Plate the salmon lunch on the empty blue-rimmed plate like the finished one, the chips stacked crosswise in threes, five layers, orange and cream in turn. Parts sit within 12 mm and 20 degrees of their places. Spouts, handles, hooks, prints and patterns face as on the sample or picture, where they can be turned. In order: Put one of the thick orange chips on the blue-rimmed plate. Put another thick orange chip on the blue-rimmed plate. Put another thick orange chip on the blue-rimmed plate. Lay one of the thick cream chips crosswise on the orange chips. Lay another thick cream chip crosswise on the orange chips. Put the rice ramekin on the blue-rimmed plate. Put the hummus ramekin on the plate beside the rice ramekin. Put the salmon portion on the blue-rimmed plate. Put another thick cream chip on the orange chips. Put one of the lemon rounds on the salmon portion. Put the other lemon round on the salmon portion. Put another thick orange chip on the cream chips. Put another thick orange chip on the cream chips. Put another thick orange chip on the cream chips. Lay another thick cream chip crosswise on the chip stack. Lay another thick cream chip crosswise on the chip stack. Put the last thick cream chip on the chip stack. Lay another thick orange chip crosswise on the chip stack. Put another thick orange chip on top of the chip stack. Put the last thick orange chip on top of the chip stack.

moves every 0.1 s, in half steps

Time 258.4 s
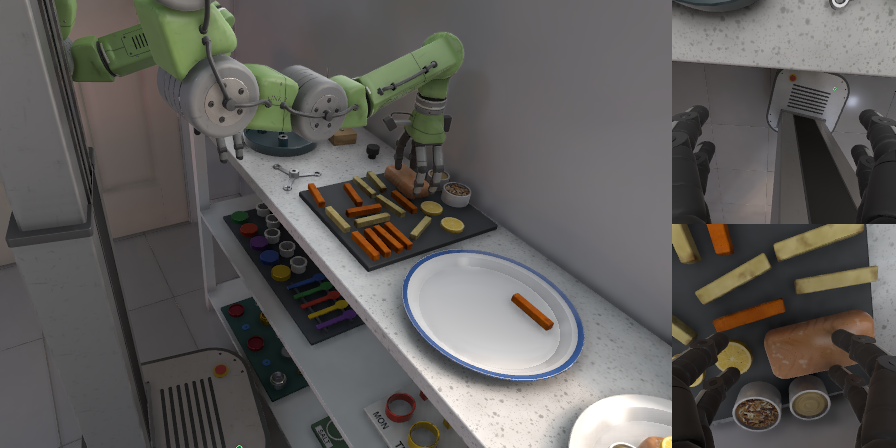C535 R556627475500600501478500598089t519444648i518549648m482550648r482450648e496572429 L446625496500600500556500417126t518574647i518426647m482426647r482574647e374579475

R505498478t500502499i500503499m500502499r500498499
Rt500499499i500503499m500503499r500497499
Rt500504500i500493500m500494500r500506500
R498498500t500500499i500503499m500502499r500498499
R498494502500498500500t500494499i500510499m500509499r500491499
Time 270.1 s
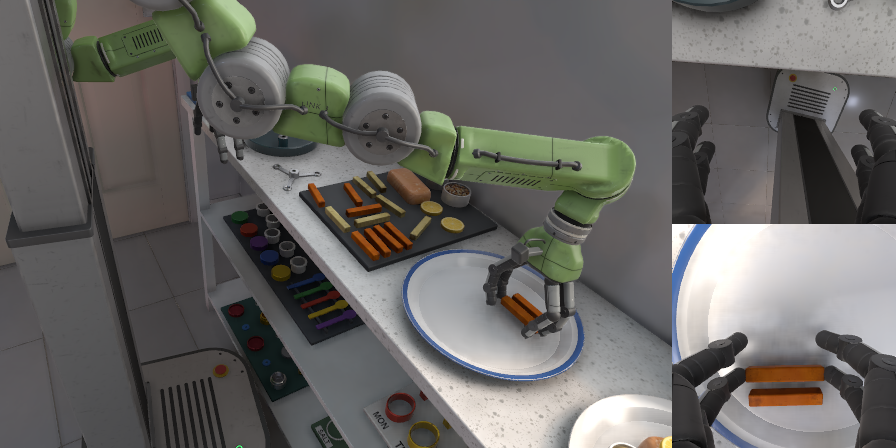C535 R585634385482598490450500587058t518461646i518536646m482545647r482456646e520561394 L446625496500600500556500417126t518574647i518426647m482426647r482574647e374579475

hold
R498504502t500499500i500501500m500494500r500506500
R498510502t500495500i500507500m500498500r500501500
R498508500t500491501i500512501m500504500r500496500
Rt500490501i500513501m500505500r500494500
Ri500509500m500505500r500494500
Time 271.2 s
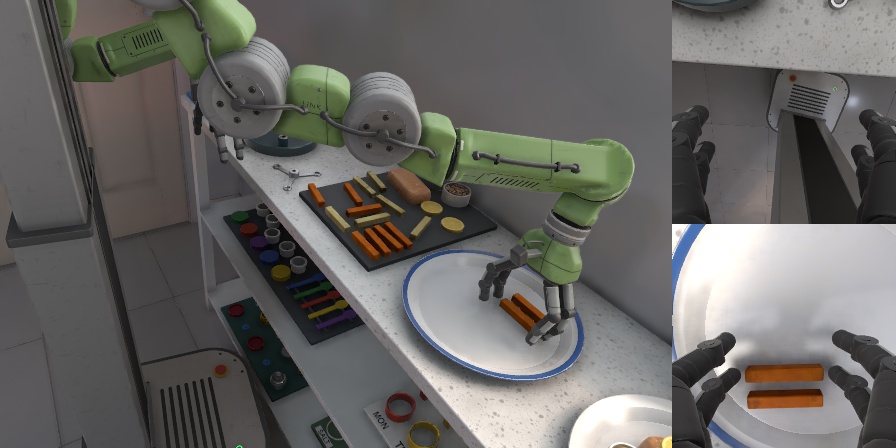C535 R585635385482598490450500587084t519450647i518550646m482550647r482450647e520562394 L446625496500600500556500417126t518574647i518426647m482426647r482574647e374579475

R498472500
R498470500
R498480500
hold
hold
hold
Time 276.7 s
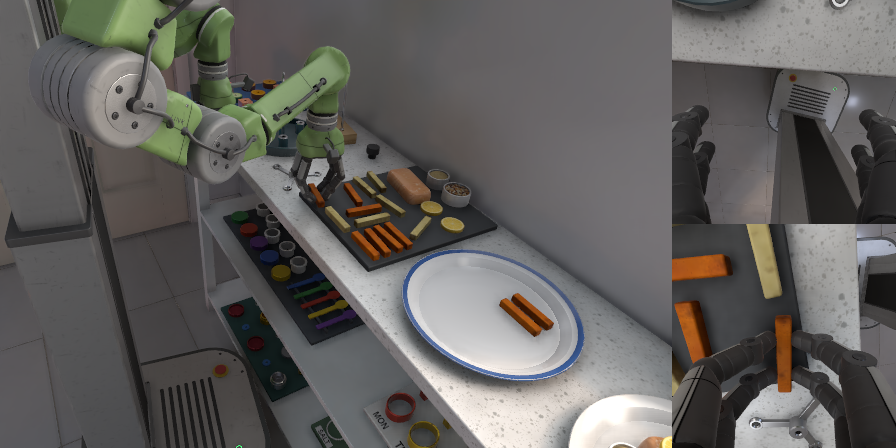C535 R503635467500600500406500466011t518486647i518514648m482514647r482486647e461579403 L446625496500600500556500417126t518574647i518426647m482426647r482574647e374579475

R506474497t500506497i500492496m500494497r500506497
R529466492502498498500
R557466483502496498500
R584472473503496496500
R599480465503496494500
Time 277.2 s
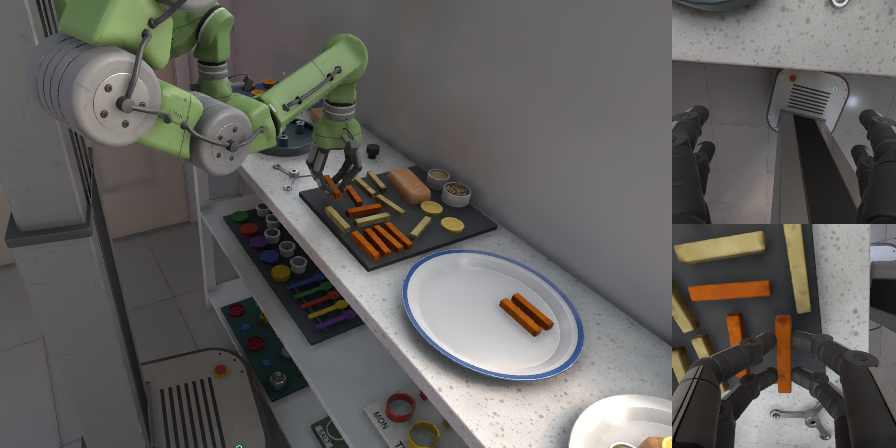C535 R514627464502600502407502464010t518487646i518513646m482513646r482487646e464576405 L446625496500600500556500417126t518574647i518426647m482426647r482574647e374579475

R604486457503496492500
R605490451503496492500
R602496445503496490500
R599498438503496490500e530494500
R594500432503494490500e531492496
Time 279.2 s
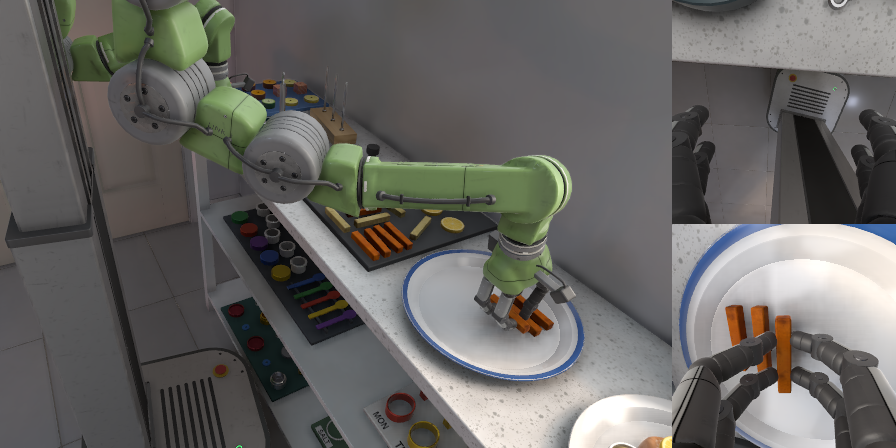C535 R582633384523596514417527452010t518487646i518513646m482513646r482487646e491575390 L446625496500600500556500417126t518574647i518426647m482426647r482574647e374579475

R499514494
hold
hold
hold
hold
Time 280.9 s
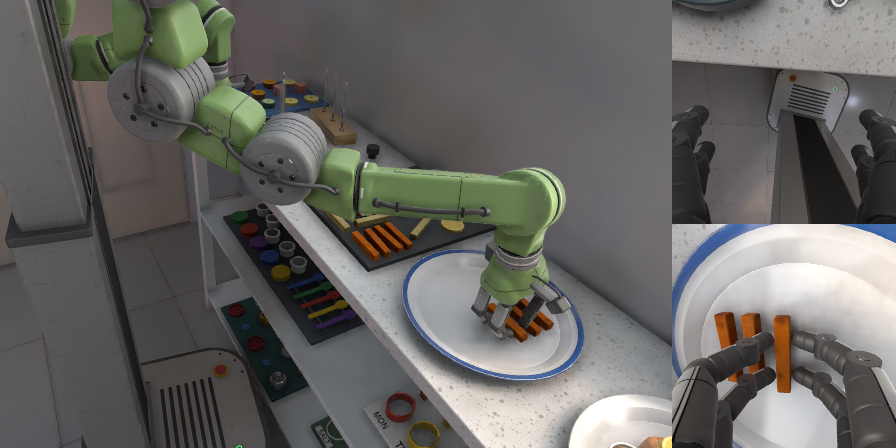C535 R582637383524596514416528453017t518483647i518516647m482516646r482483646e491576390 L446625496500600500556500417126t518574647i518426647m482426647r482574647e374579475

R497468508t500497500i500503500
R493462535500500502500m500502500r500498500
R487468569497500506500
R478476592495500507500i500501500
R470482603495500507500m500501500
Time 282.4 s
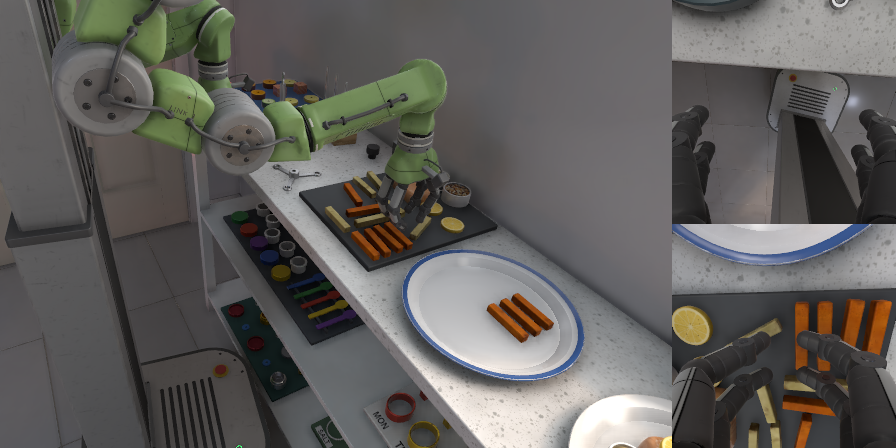C535 R544628440508600504413509451022t518481647i518519647m482519646r482481646e472575404 L446625496500600500556500417126t518574647i518426647m482426647r482574647e374579475

R398502539497500508500
R395504532497498510500e452512482
R398504525497498510500
R405504518497500510500
R426502510
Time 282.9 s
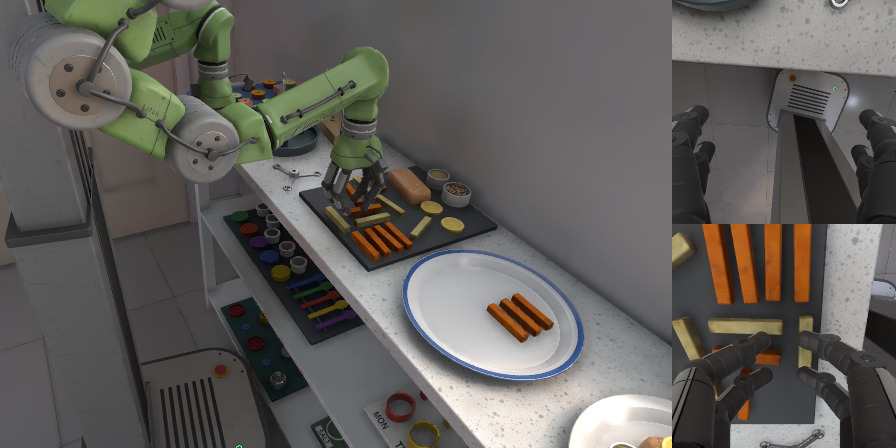C535 R518628447502600500413502451022t518481647i518519647m482519646r482481646e459576399 L446625496500600500556500417126t518574647i518426647m482426647r482574647e374579475

R449502505499500504500
R473502503499500504500
hold
hold
hold
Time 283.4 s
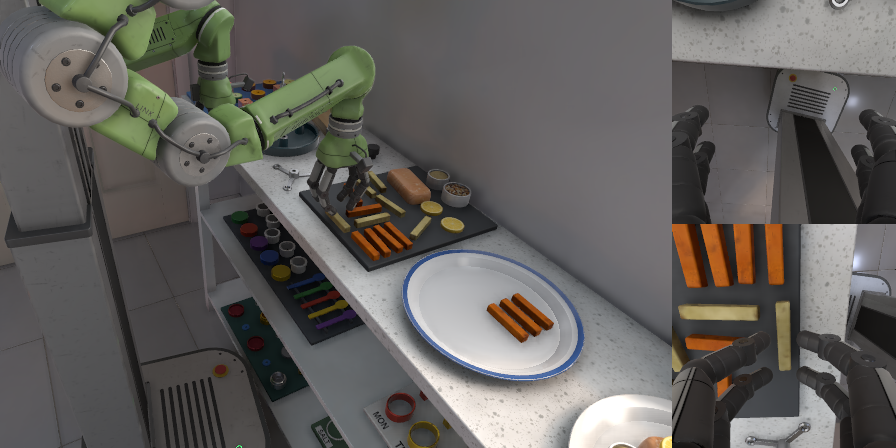C535 R513629448500600500413500451022t518481647i518519647m482519646r482481646e457576397 L446625496500600500556500417126t518574647i518426647m482426647r482574647e374579475

hold
hold
R500500498
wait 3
R500514498
R500528498500498500500
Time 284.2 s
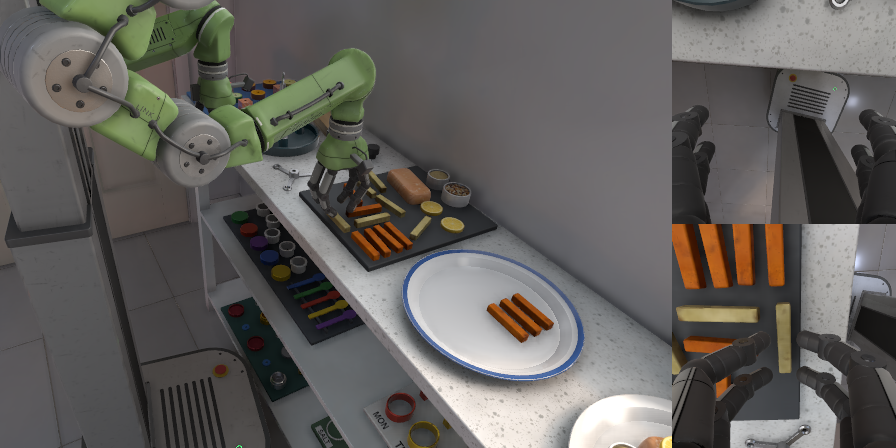C535 R513631447500600500413500451022t518481647i518519647m482519646r482481646e457577396 L446625496500600500556500417126t518574647i518426647m482426647r482574647e374579475

R498532498
R500524498
hold
R500504500
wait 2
R498502500t500503500i500497500m500498500r500502500
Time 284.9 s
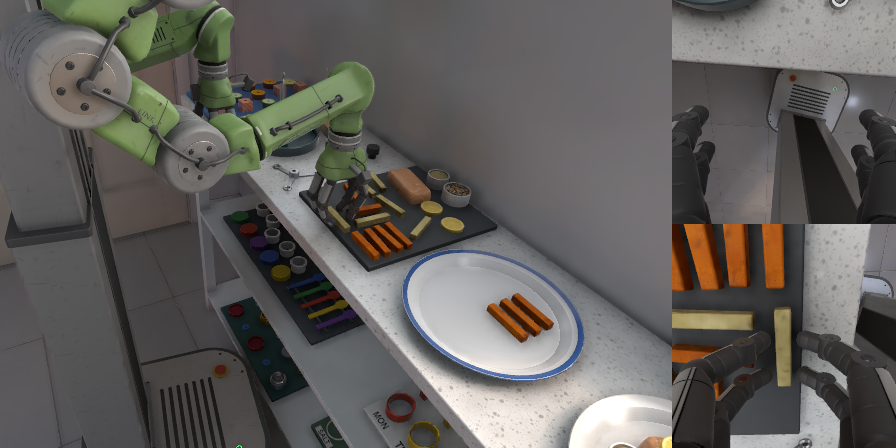C535 R513635447500600500413500450022t518481647i518519647m482519646r482481646e456579396 L446625496500600500556500417126t518574647i518426647m482426647r482574647e374579475

R498504500500502500500t500505500i500495500m500496500r500504500
Rt500505500i500495500m500496500
Rt500505500i500494500m500496500r500504500
Rt500504500i500495500m500496500r500504500
R500498498t500500499i500499499m500496500r500504500
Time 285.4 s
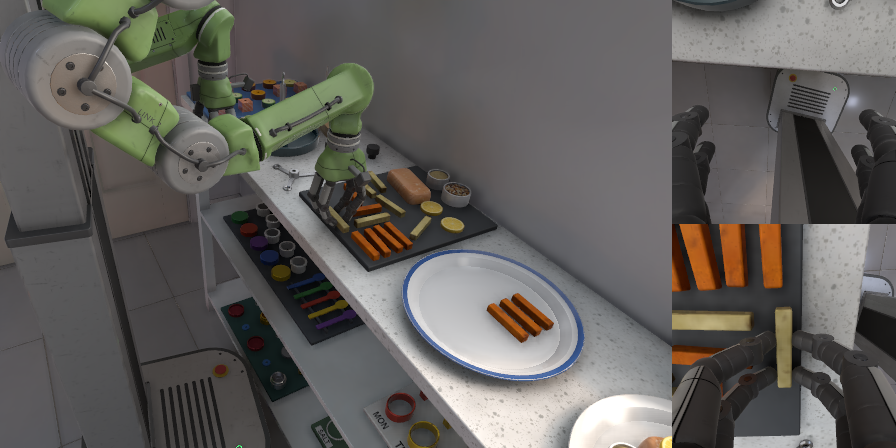C535 R513635447500600500413500451011t518487647i518514647m482515647r482486646e456579396 L446625496500600500556500417126t518574647i518426647m482426647r482574647e374579475

R502486498t500502499i500496499m500499500r500501500
R508472497500504500500t500506498i500491497m500494498r500505498
R530462490500516500500i500491497m500494497r500506497
R551462479500528500500
R573470469500536500500
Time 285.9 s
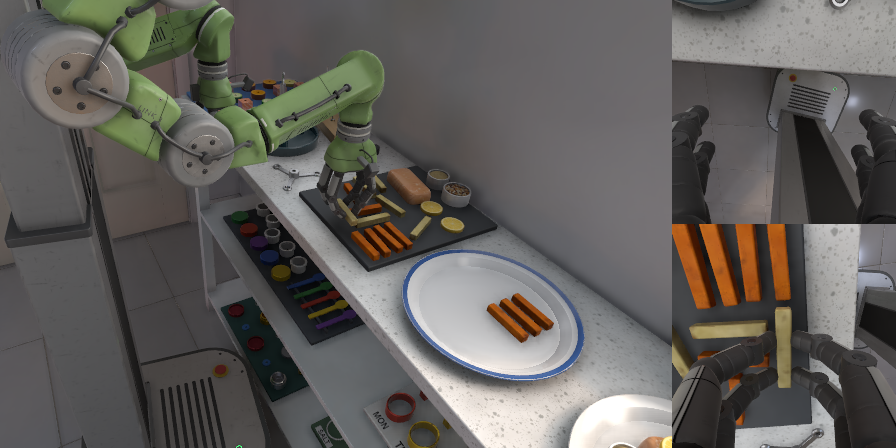C535 R519629445500600500408500460009t518488647i518513647m482513646r482487646e459577398 L446625496500600500556500417126t518574647i518426647m482426647r482574647e374579475

R584478463500540500500
R588486457498540500500
R587488455498540500500
R585492451500542500500
R583494449500542498500
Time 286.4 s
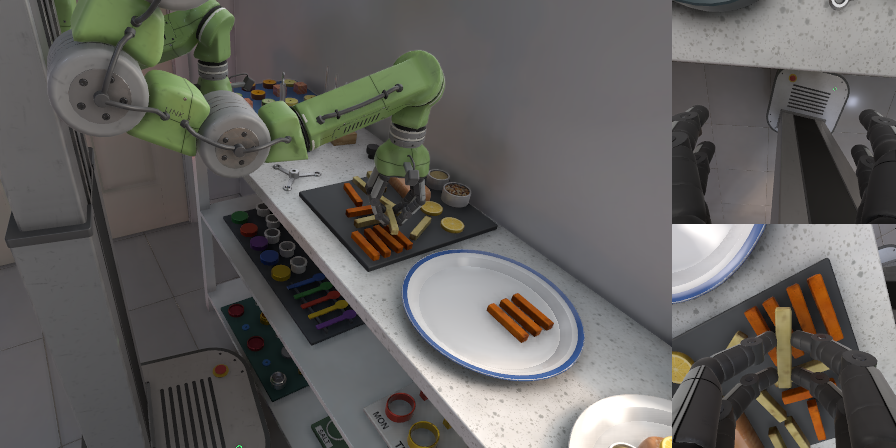C535 R538625435499600500400499491009t518488647i518513647m482513646r482487646e472575403 L446625496500600500556500417126t518574647i518426647m482426647r482574647e374579475

R582498446498540498500
R580498444498540498500
R578498442500542498500
R574500441500542498500
R573502439498540500500
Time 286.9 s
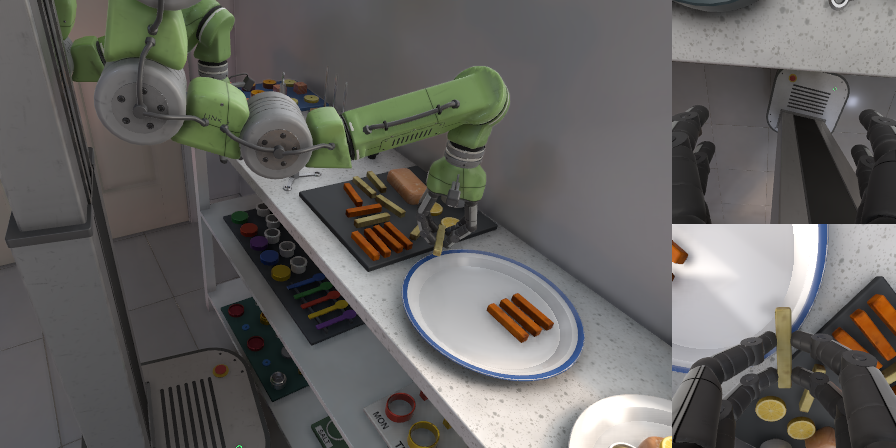C535 R561625420500600501405499531009t518488647i518513647m482513646r482487646e487574403 L446625496500600500556500417126t518574647i518426647m482426647r482574647e374579475

R571502435498540500500
R570502431498542498500
R566504430500542498500
R564506430500540498500e555484477
R562508428498540498500e556478475
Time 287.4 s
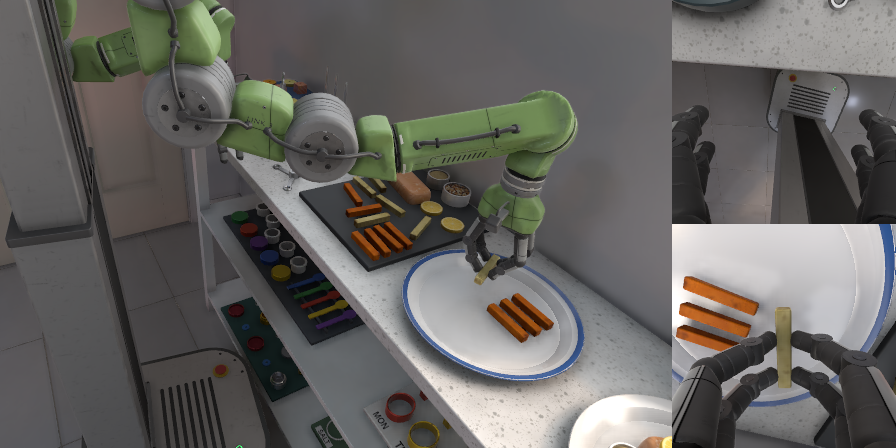C535 R579626402499600501422499563009t518488647i518513647m482513646r482487646e503571399 L446625496500600500556500417126t518574647i518426647m482426647r482574647e374579475

R558508425498542498500
R554510424498540498500
R547510432500536498500
R538514442500530498500
R525516461498520498500
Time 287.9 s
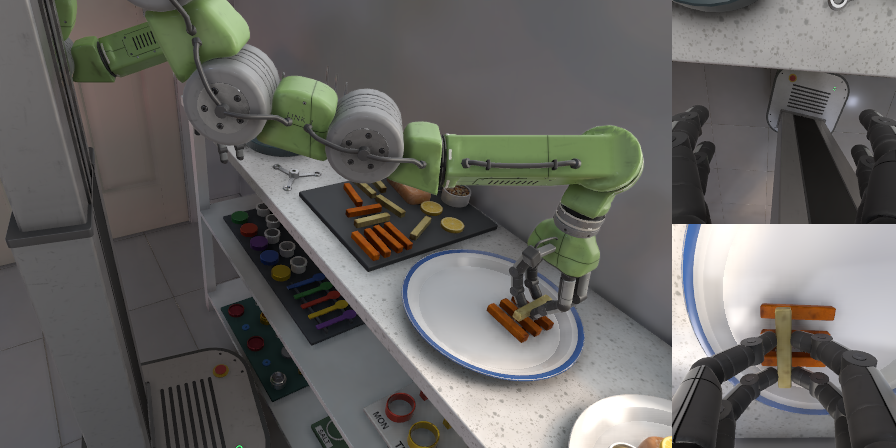C535 R593629384499600501447499585009t518488647i518513647m482513646r482487646e517566391 L446625496500600500556500417126t518574647i518426647m482426647r482574647e374580475

R511518481
R501512496500502498500
hold
hold
hold
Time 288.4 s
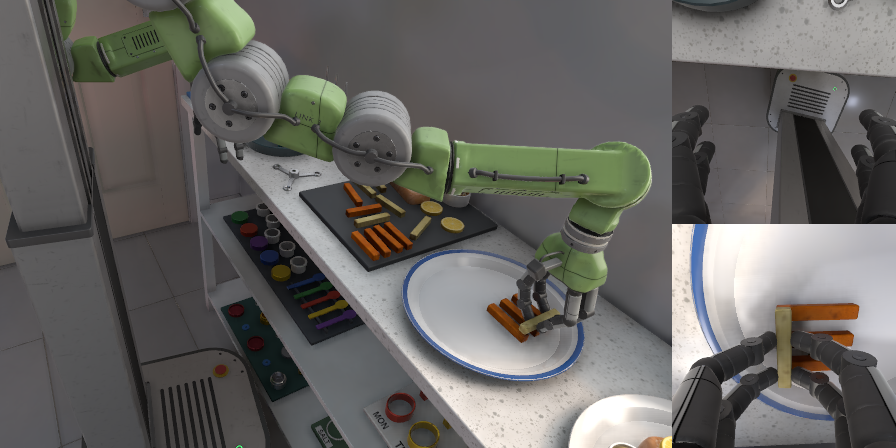C535 R595632381500600500451499587009t518488647i518513647m482513646r482487646e518566390 L446625496500600500556500417126t518574647i518426647m482426647r482574647e374580475

hold
hold
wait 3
R496502501498500500500t500503499i500496499m500498500r500502500
R496508503t500499500i500499500m500499500r500501500
R496508503i500501500m500501500r500499500
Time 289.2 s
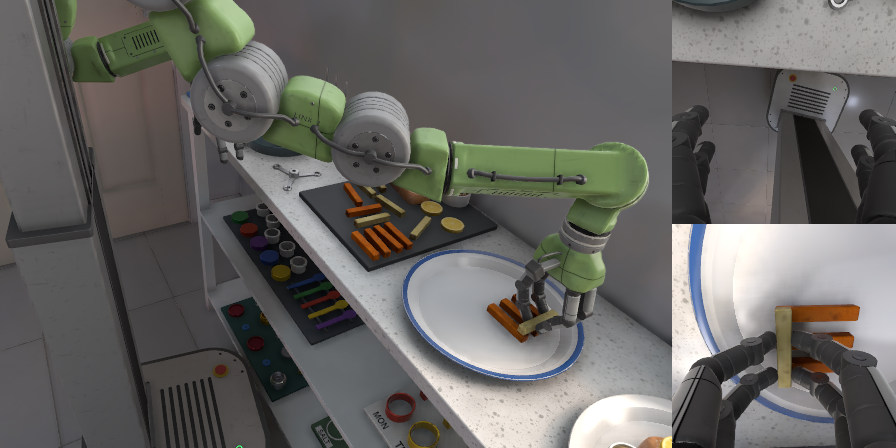C535 R594633382500600500451500587010t518487647i518514647m482514646r482487646e518567390 L446625496500600500556500417126t518574647i518426647m482426647r482574647e374580475

Rt500498500i500502500m500502500r500498500
Rt500498500i500502500r500498500
R498496500t500497500i500503500m500503500r500497500
R496482503t500492500i500508500m500509500r500491500
R490470513t500487499i500513499m500514500r500486500
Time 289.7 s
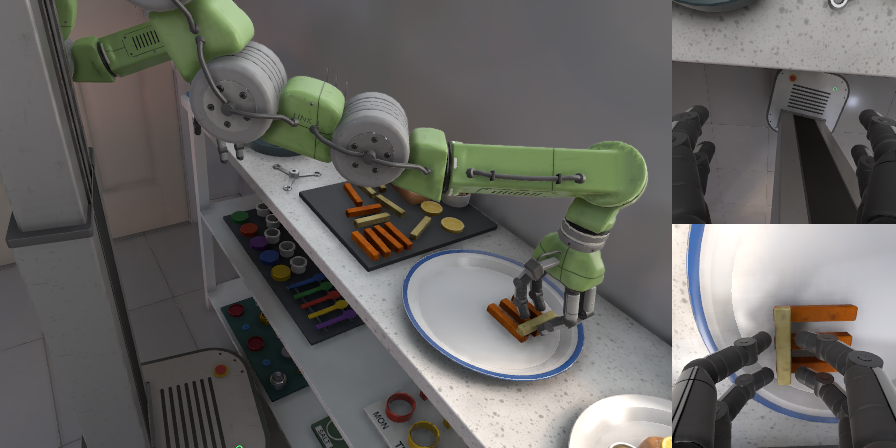C535 R594633382500600500451500587020t518482647i518518647m482518646r482482646e517567390 L446625496500600500556500417126t518574647i518426647m482426647r482574647e374580475

R475466539497502504500t500484499i500517499m500518500r500482500
R459472567497502508500t500483499i500518499m500519500r500481500
R448476588497504510500t500483500i500518500m500519500r500481500
R443482595496504512500t500483500i500518500m500519500r500481500
R440488599496504514500t500487500i500514500m500513500r500487500
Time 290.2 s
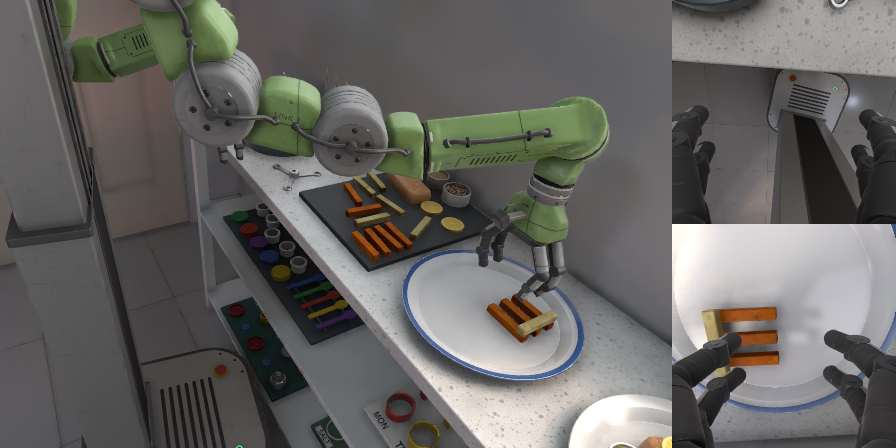C535 R583626401493600497453500588077t518453647i518546647m482548647r482452647e511568398 L446625496500600500556500417126t518574647i518426647m482426647r482574647e374580476

R440490601496504514500t500493500m500506500r500494500
R440492601496504512500
R440494599494504511500
R439496599494504511500
R439496599496504512500
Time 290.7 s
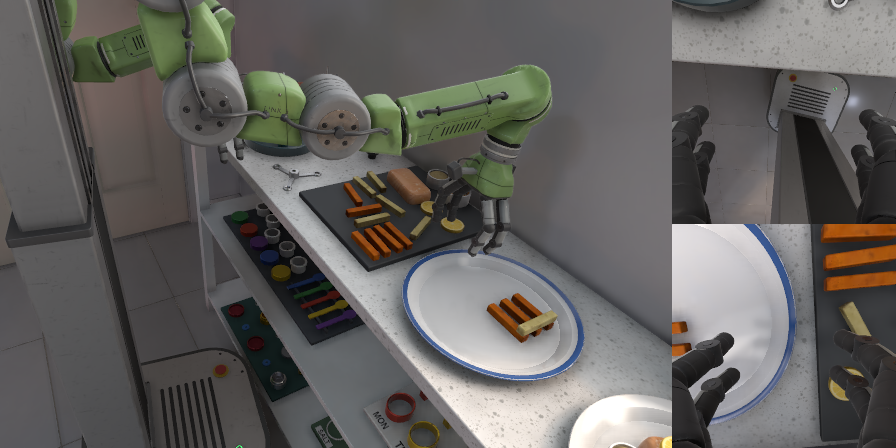C535 R568624426484598492456500590087t518449647i518551647m482551647r482449647e505569409 L446625496500600500556500417126t518574647i518426647m482426647r482574647e374580476

R440496599496504512500
R442498599496504512500
R443498597496504512500e494478544 Le500502500
R441498597496504512500e496474546
R440500599496504512500e498470548 Le500502500
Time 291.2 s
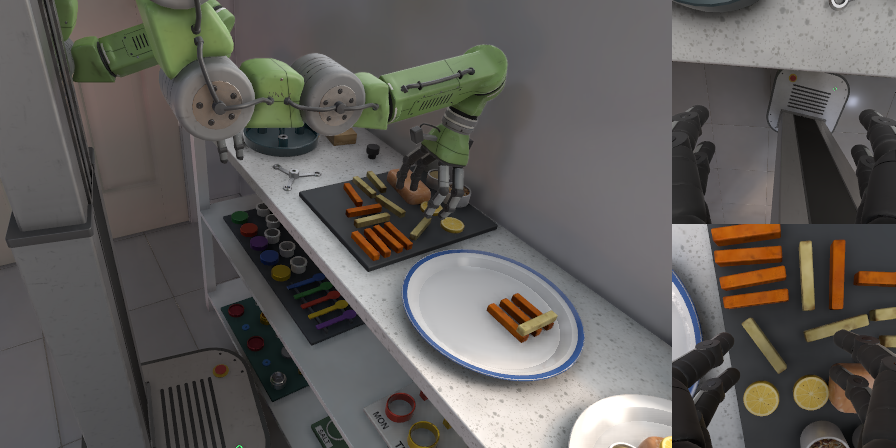C535 R553624452474596489459500591087t518449647i518551647m482551647r482449647e502565420 L446625496500600500556500417126t518574647i518426647m482426647r482574647e374580476

R440502599496504512500e499482550
R441502597496502512500e501488553
R441504597495502509500e501496555 Le500496500
R443506593495504509500e501494557
R448506586497504510500
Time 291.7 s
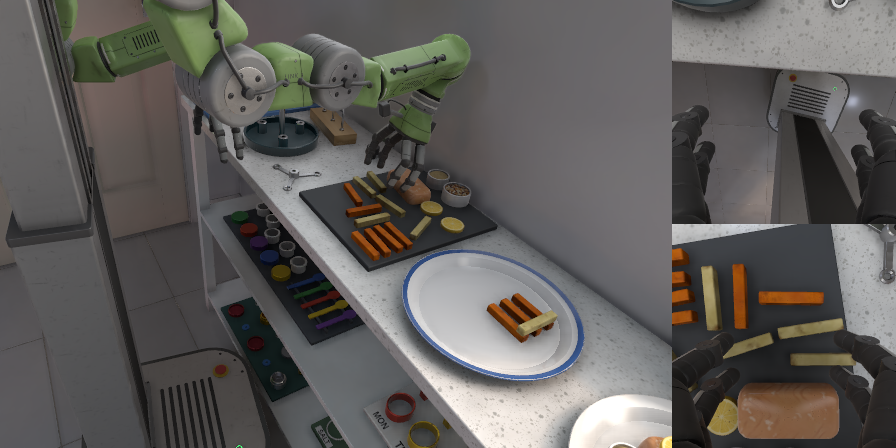C535 R538625477465592485462501593087t518449647i518552647m482551647r482449647e502561435 L446625496500600500556500417126t518574647i518426647m482426647r482574647e374580476

R459508565499504508500
R472508543
R485508518
R496502503502500500500
hold
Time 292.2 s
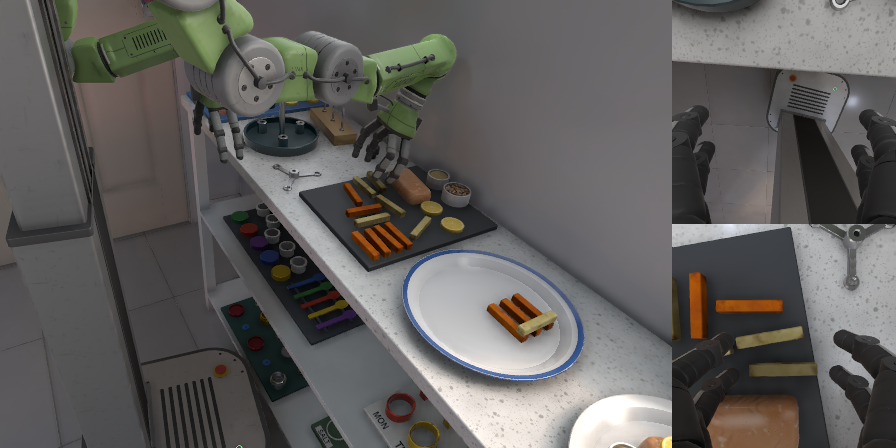C535 R533627485462591485463500593087t518449647i518552647m482551647r482449647e502562441 L446625496500600500556500417126t518574647i518426647m482426647r482574647e374580476

hold
hold
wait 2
R499500496
hold
hold
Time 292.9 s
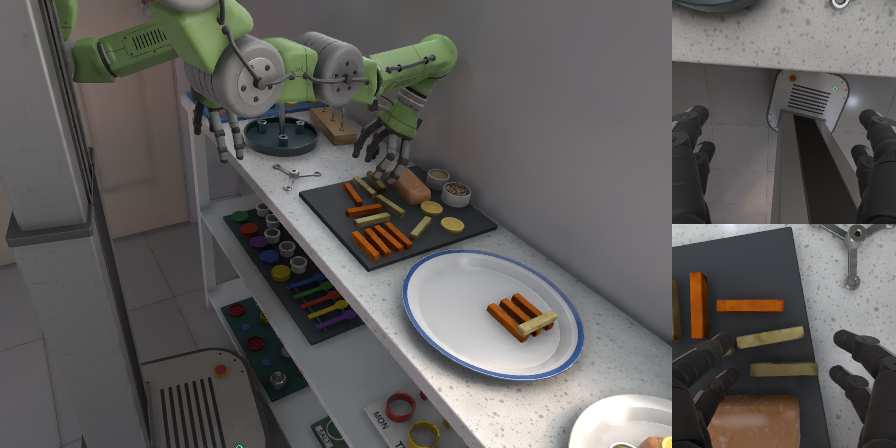C535 R533627485462591485463500593087t518449647i518552647m482551647r482449647e502562441 L446625496500600500556500417126t518574647i518426647m482426647r482574647e374580476

hold
R500512498
R500526498
R501530496
R499524496
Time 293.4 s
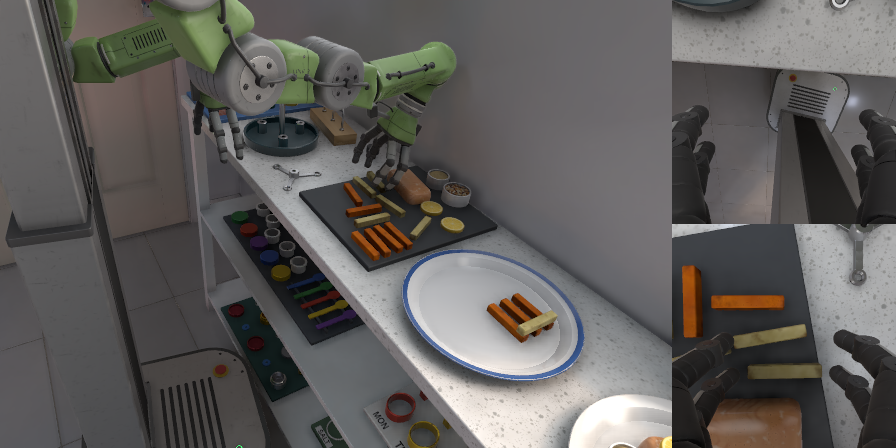C535 R534631484462591485463500593087t518449647i518552647m482551647r482449647e502564441 L446625496500600500556500417126t518574647i518426647m482426647r482574647e374580476

hold
R498504498
hold
hold
R498500500t500504500i500497500m500498500r500502500
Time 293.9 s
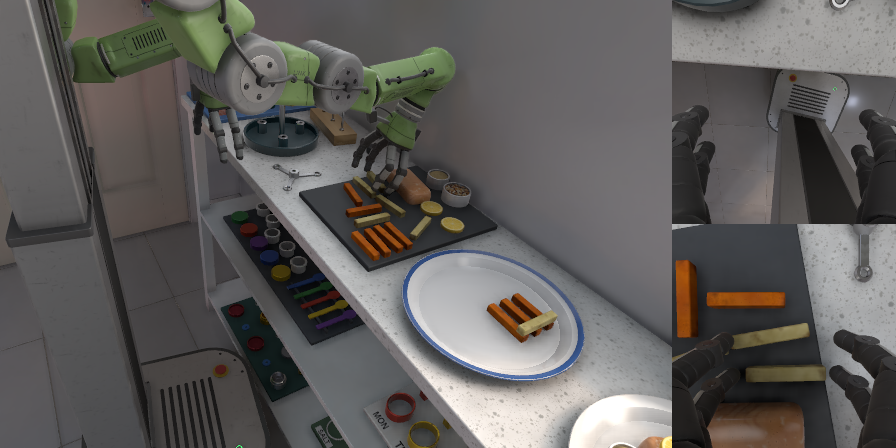C535 R534633484462591485463500593087t518449647i518552647m482551647r482449647e502565441 L446625496500600500556500417126t518574647i518426647m482426647r482574647e374580475

R498502500t500510500i500492500m500492500r500508500
Rt500512500i500488500m500489500r500512500
Rt500499500i500499500m500499500r500501500
Rt500498500i500497500m500496500r500504500
Rt500498500i500497500m500495500r500505500
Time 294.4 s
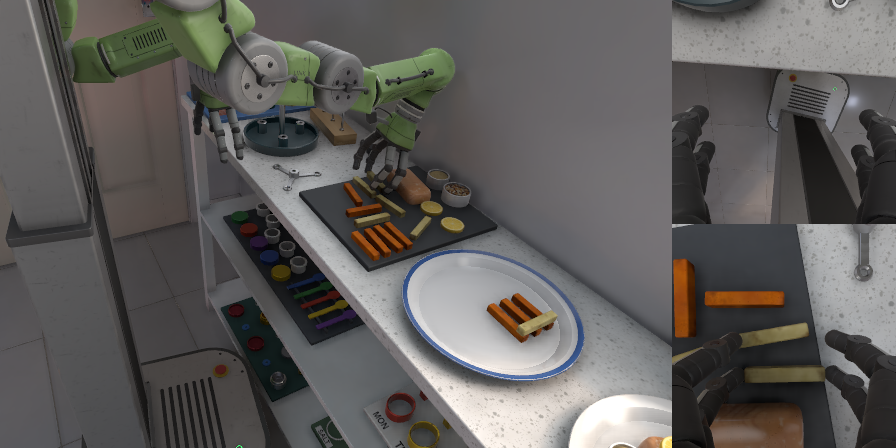C535 R534634484462591485463500593073t518455647i518544647m482546647r482454647e502566441 L446625496500600500556500417126t518574647i518426647m482426647r482574647e374580476

Rt500503500i500494500m500493500r500507500
R498496498t500505500i500494500m500492500r500508500
R499486496
R501472492500504500500
R514464472501514496500
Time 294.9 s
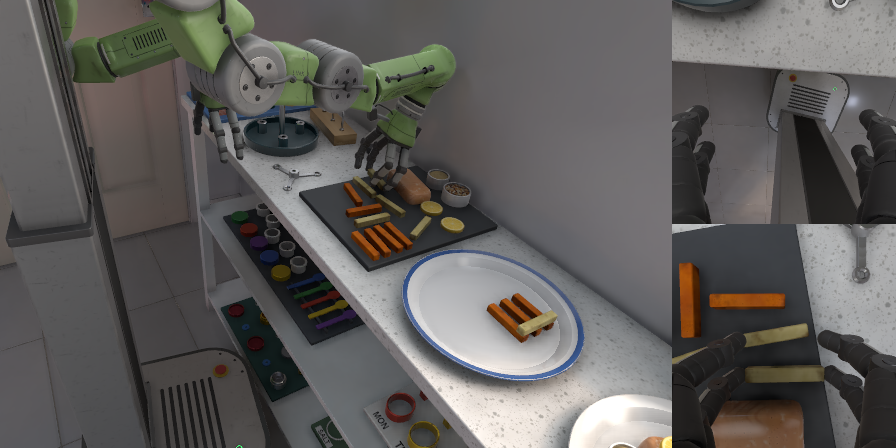C535 R534631484462591485464500593062t518460647i518537647m482545647r482456647e502565440 L446625496500600500556500417126t518574647i518426647m482426647r482574647e374580475

R527462447499524494500e497490459 Le500502500
R538468426499532492500e499490445 Le500504500
R544476415499536492500m500493499r500507499
R546484409501536494500
R548488410501536494500e505496444 Le502500498
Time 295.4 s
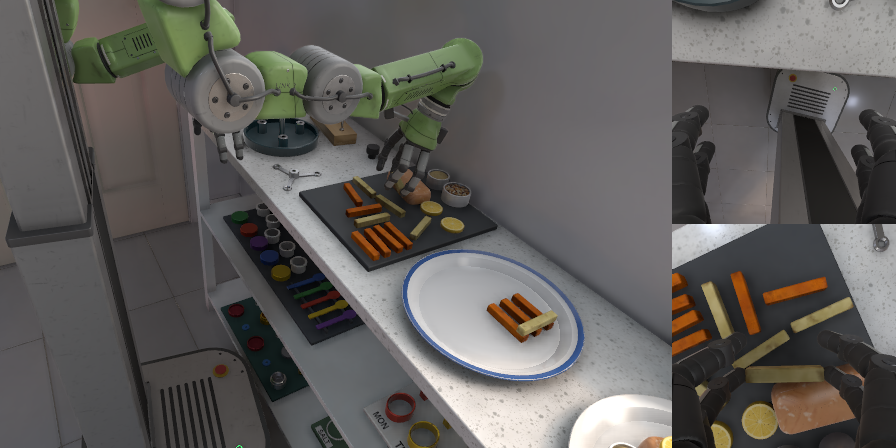C535 R544624467466594495491501600061t518460647i518537647m482544647r482456647e501565427 L446625496500600500556500417126t518574647i518426647m482426647r482574647e374580475

R550492410501538496500
R548496410499538496500
R548496412499538496500
R548498412501538496500
R548500412502538498500
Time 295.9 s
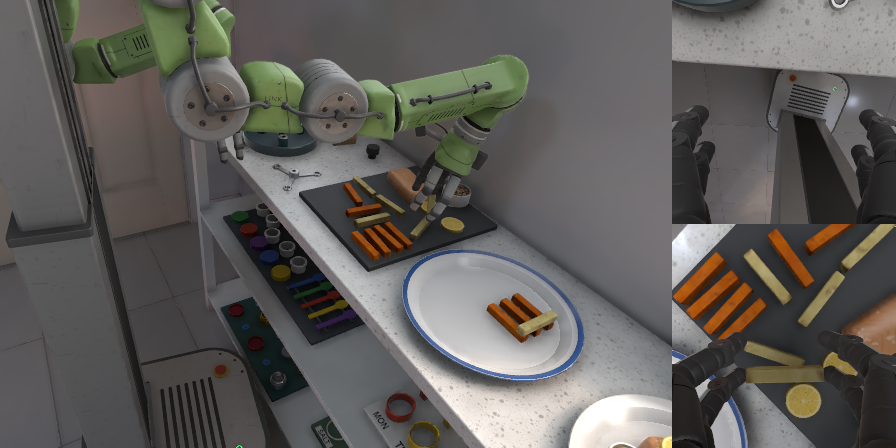C535 R557623444470595507525500597061t518460647i518537647m482544646r482456646e503566414 L446625496500600500556500417126t518574647i518426647m482426647r482574647e374580475

R546502409502538498500
R548500410502538500500
R548502410502538500500
R548504412502538500500
R546506411502538502500
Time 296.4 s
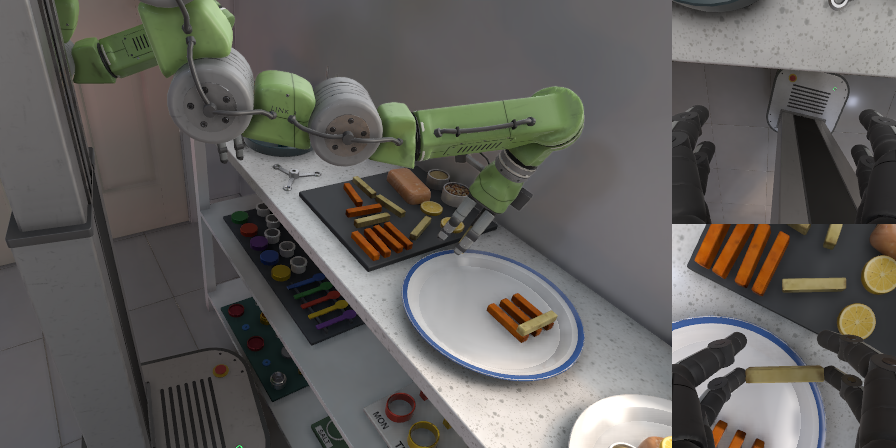C535 R570624422474594520556498583061t518460647i518537647m482544646r482456646e509567402 L446625496500600500556500417126t518574647i518426647m482426647r482574647e374580475

R546504411502536502500
R546506411504536503500e537488452
R548508414503538504500 Le498494500
R546510415503536504500
R540510423503532504500
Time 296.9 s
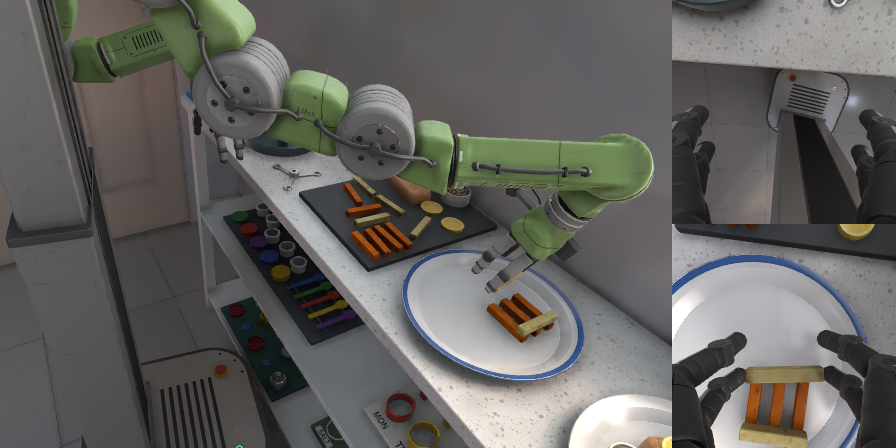C535 R582626399477592531580499561061t518460647i518537647m482544646r482456646e520564389 L446625496500600500556500417126t518574647i518426647m482426647r482574647e374580475

R532514438503526504500
R519518462502518502500
R508518483
R501512496
hold
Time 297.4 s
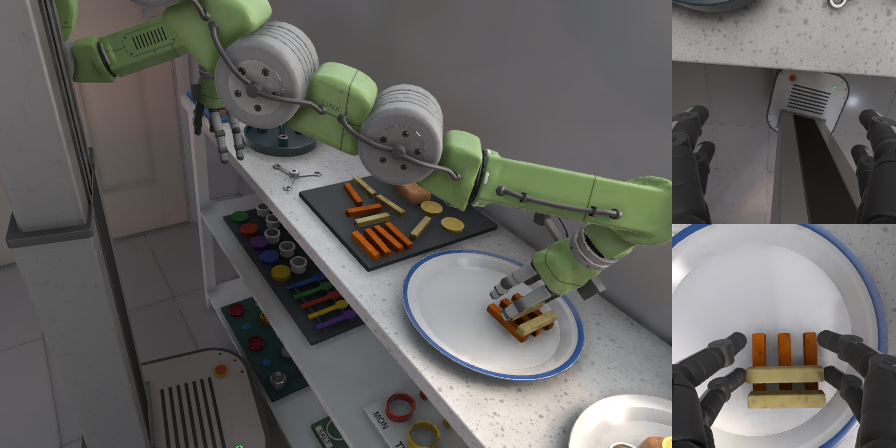C535 R588630390479591535587500549061t518460647i518537647m482544646r482456646e525561383 L446625496500600500556500417126t518574647i518426647m482426647r482574647e374580475

hold
hold
hold
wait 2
R496498501
hold
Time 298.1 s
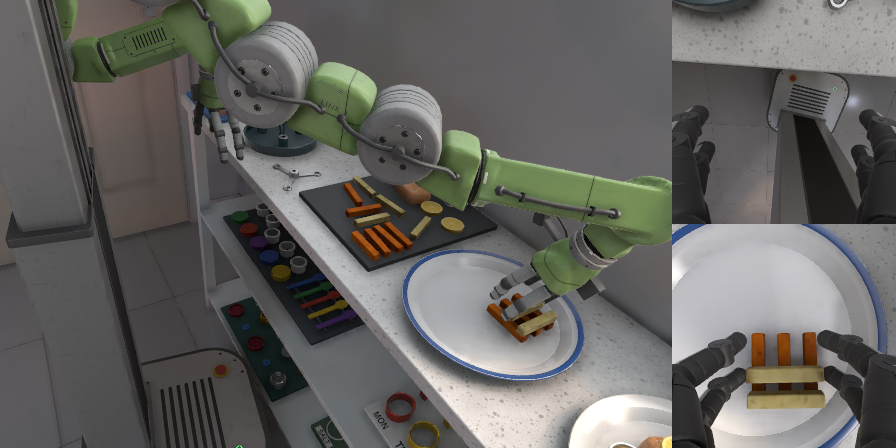C535 R587630390480591535587500549061t518460647i518537647m482544646r482456646e525561383 L446625496500600500556500417126t518574647i518426647m482426647r482574647e374580475

hold
hold
R498504502t500498500i500502500m500495500r500505500
R499510504t500492501i500509501m500503501r500497501
Rt500485500i500518500m500511500r500489500
Rt500485500i500518500m500513500r500486500
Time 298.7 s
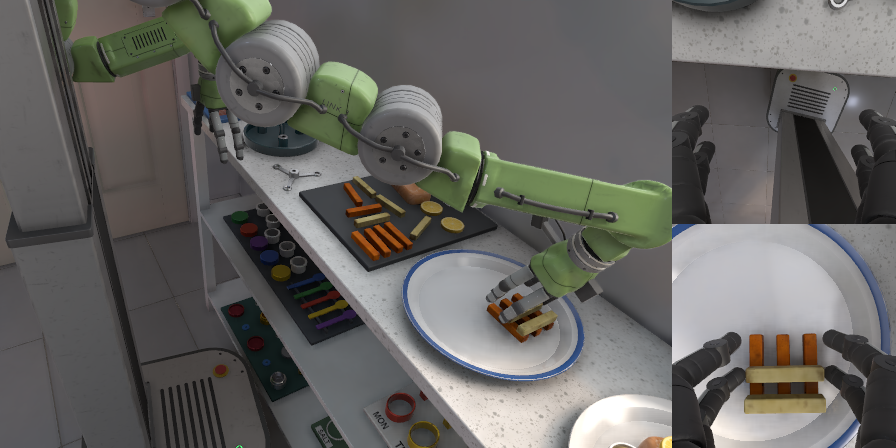C535 R587632391480591535587500550077t518452647i518545648m482548647r482453647e526561383 L446625496500600500556500417126t518574647i518426647m482426647r482574647e374580475

hold
R496498499i500506499
hold
R498496502
R497482506500498498500
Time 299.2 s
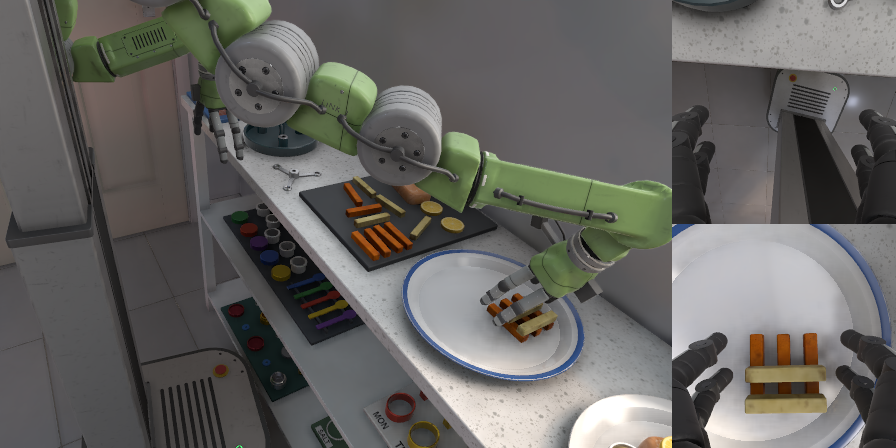C535 R587632390480591535587500549099t519443647i518558647m482558647r482442647e525561383 L446625496500600500556500417126t518574647i518426647m482426647r482574647e374580475

R496468514501494496500
R493466535499482490500
R492470557500470484500
R491480571499464480500
R493484572499464480500
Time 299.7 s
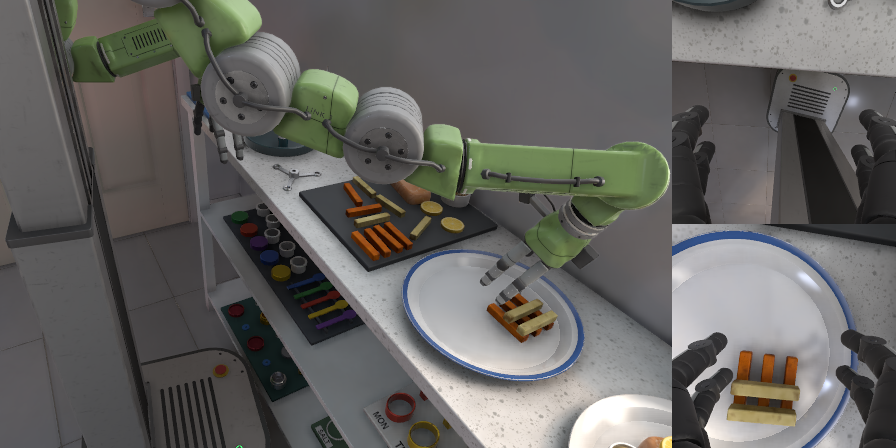C535 R587625400484594531576492564099t519443647i518558646m482558647r482442647e520565389 L446625496500600500556500417126t518574647i518426647m482426647r482574647e374580475

R493490572499464480500
R493492572499462480500
R491494571496462481500
R493494572496464481500
R493496572496464483500
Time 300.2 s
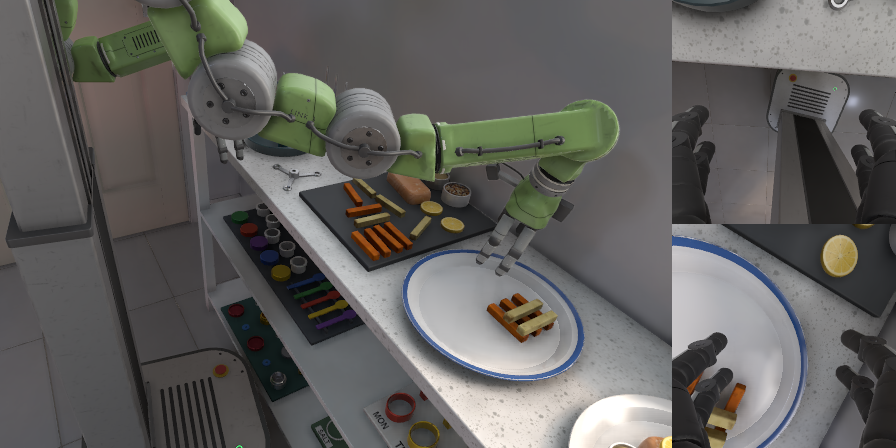C535 R586624417490596525552483584099t519443647i518558646m482558647r482442647e514569400 L446625496500600500556500417126t518574647i518426647m482426647r482574647e374580476

R492496574496462483500
R492496574496462483500
R493496572494462483500
R493498572494462485500
R493498572494462485500
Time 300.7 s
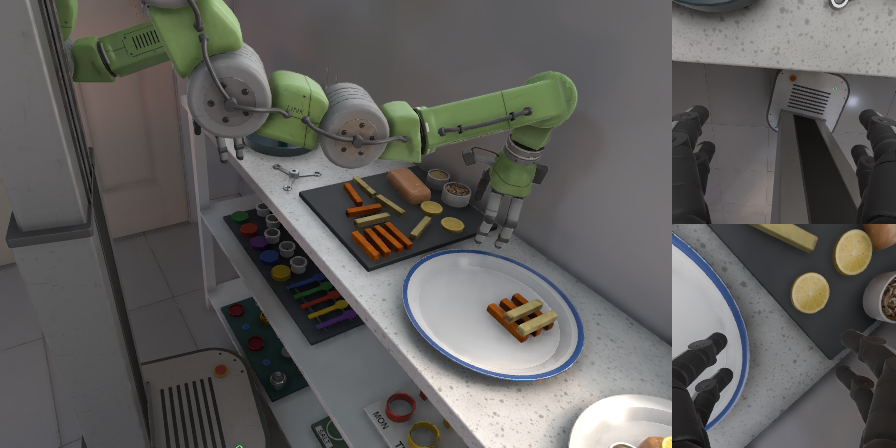C535 R585623437498598518515483597099t519443647i518558646m482558647r482442647e511571409 L446625496500600500556500417126t518574647i518426647m482426647r482574647e374580476

R493500572494462485500
R493500572492462485500
R493498572492462485500
R493498570492462487500
R493500570492462487500
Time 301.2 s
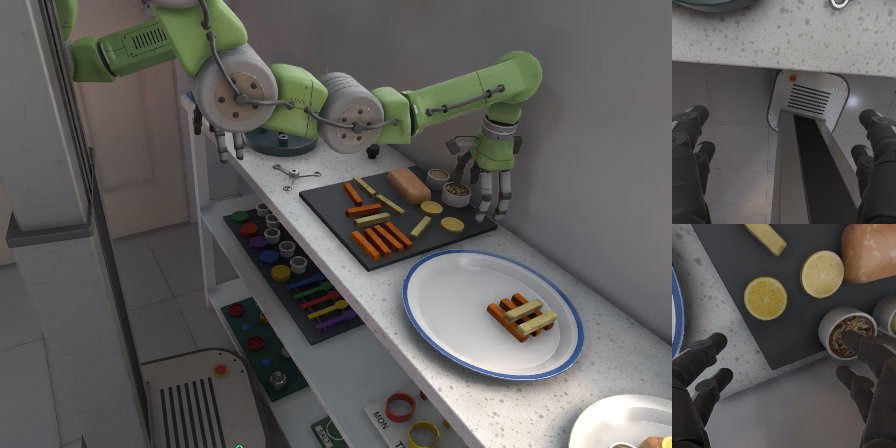C535 R583624455505599511479490597099t519443647i518558646m482558647r482442647e509570419 L446625496500600500556500417126t518574647i518426647m482426647r482574647e374580476

R493500570489462489500
R492502561491468491500
R494498548495478493500
R497500526499488496500
hold
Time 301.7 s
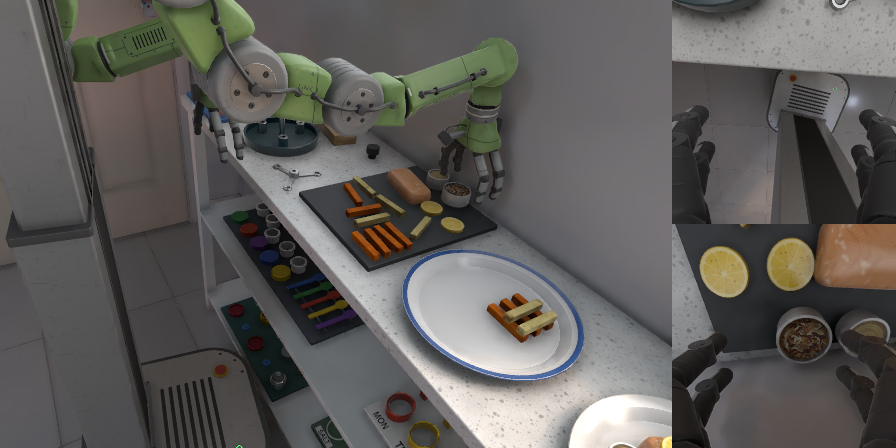C535 R582624469510599506456499590099t519443647i518558646m482558647r482442647e509568427 L446625496500600500556500417126t518574647i518426647m482426647r482574647e374580476

R498498500
hold
hold
hold
R498500498
R499500496
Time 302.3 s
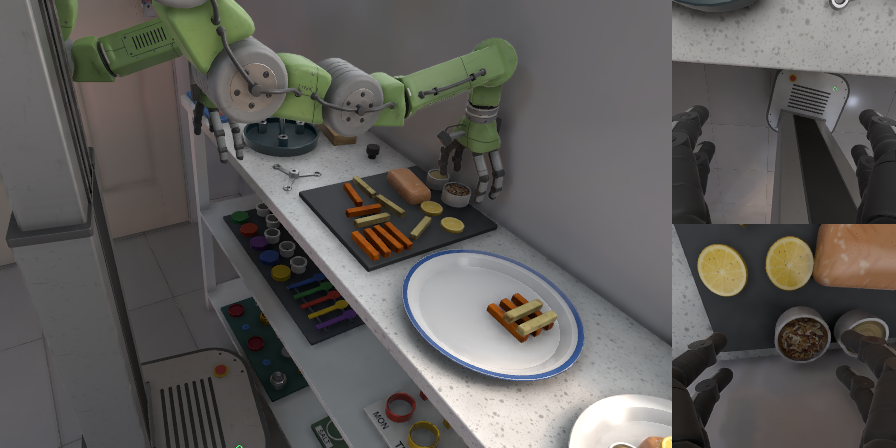C535 R582624469510599507456498590099t519443647i518558646m482558647r482442647e509568427 L446625496500600500556500417126t518574647i518426647m482426647r482574647e374580475

hold
hold
hold
R498516498
R498534498498502500500
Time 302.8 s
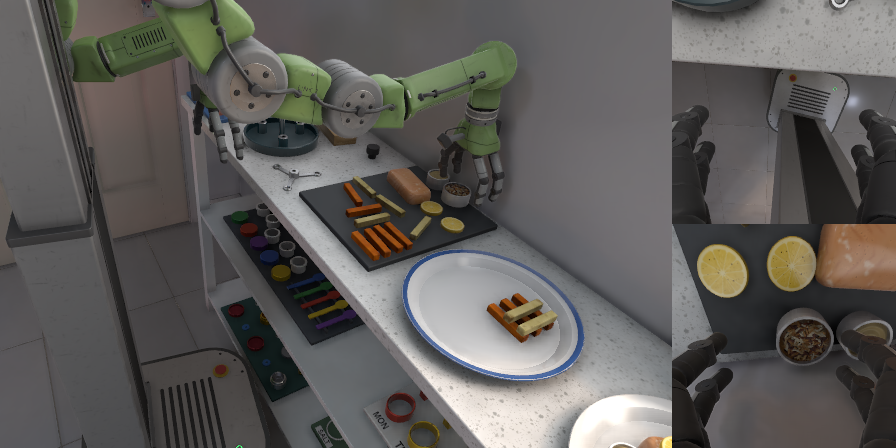C535 R582626469510599507456499590099t519443647i518558646m482558647r482442647e509568427 L446625496500600500556500417126t518574647i518426647m482426647r482574647e374580475

R498540498
R498530500
R498516498
hold
hold
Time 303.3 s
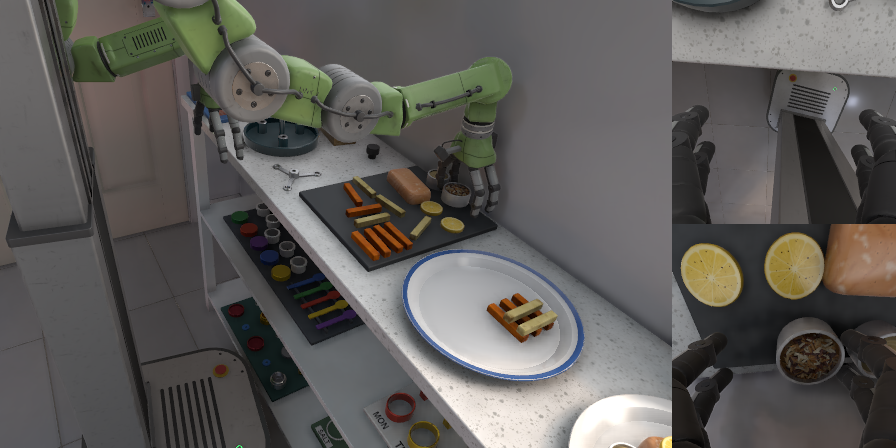C535 R582632469510599506456499590099t519443647i518558646m482558647r482442647e509570427 L446625496500600500556500417126t518574647i518426647m482426647r482574647e374580475

hold
R498500500t500504500i500497500m500498500r500502500
R498502500502500498500t500509500i500491500m500492500r500508500
R498502500t500512500i500487500m500489500r500511500
Ri500487500m500488500r500511500
Ri500487500m500488500r500511500
